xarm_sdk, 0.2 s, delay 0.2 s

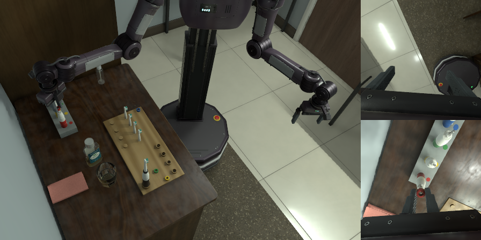R 360 -646 168, 0 0 -100, -86 51 0, 18. L 375 457 106, 0 0 -100, 0 -100 0, 110. Base. Camera 1217 -239 1256, -59 8 -80, 4 100 7
right.set_servo_cartesian([360.0, -645.9, 168.5, 179.9, -0.1, -120.4])
right.set_gripper_position(138)
left.set_servo_cartesian([375.3, 456.5, 106.2, -180.0, 0.1, 0.0])
left.set_gripper_position(850)
base.move(0.0, 0.0, 0.0)

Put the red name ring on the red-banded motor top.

right.set_servo_cartesian([359.3, -646.2, 156.1, 180.2, 0.0, -120.8])
right.set_gripper_position(58)
left.set_servo_cartesian([375.4, 456.6, 106.3, -180.0, 0.1, 0.0])
